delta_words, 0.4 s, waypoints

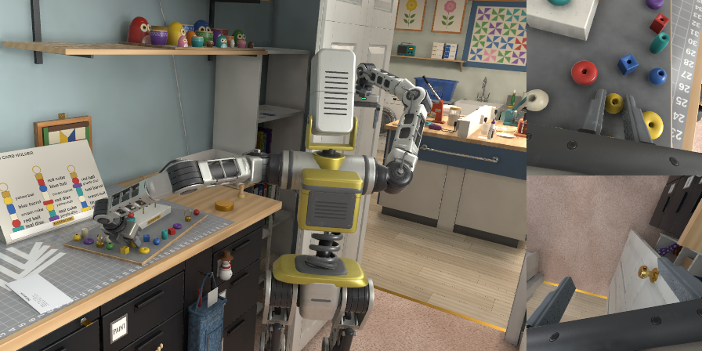R 408 325 1891, 0 100 0, -100 0 1, 110. L -381 691 1450, 23 74 63, 94 0 -35, 23. Base. Camera 719, 2 29 96, 100 -7 0

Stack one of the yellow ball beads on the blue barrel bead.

L left 8 up 36 away 17 close 23 B500500500
